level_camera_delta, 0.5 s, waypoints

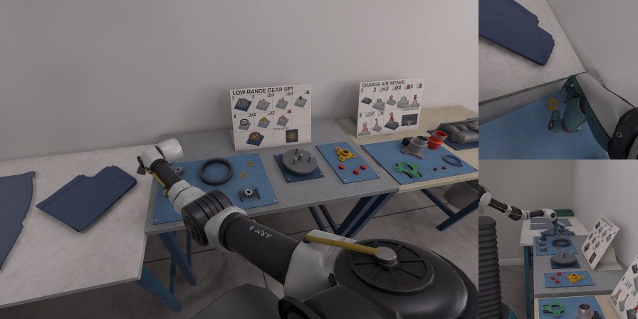R -318 621 539, 0 100 -1, -76 1 65, 23, tips 16 20 106, 17 74 108, 6 43 74, -10 40 66, -21 39 59. Base. Head -33 43. Camera 640, 0 69 72, 100 -1 0

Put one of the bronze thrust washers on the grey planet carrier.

R500526501500501500499t500500500i500500500m500500500r500500501l500501500 B500500500
